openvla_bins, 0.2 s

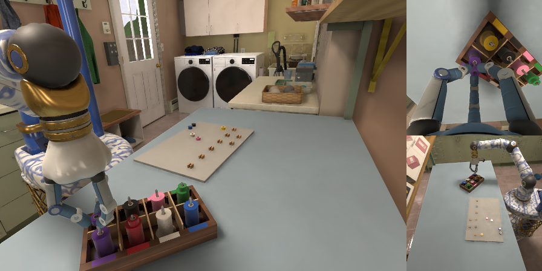R -180 134 376, 4 92 40, 87 -23 44, 13, tips 0 -13 146, 13 7 147, -13 8 146. Base. Camera 365, -5 -92 -39

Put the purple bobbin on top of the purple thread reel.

127 130 130 126 129 127 1 128 128 128 128 128 128 128 128 128 128 128 128
